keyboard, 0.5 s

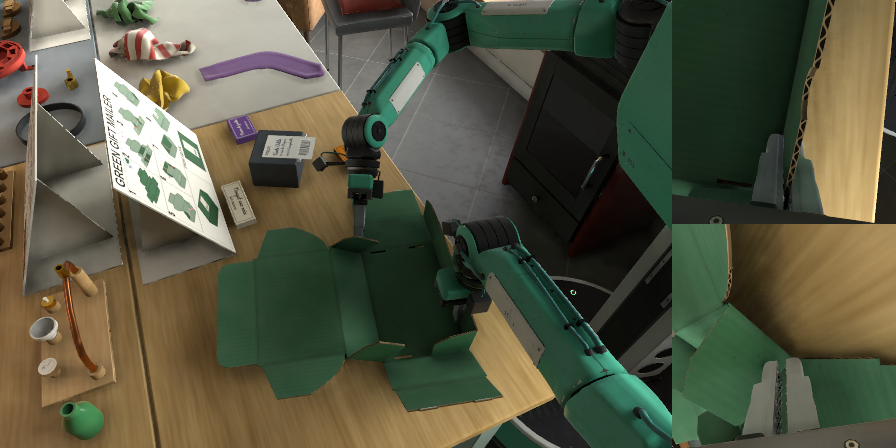R 23 760 603, -7 67 -74, 8 74 67, 5. L 203 768 424, -1 100 0, 99 1 14, 3. Base. Camera 798, -2 77 64, 100 3 0

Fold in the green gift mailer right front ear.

R> d87 r9 w71 q9 z2 L> x3
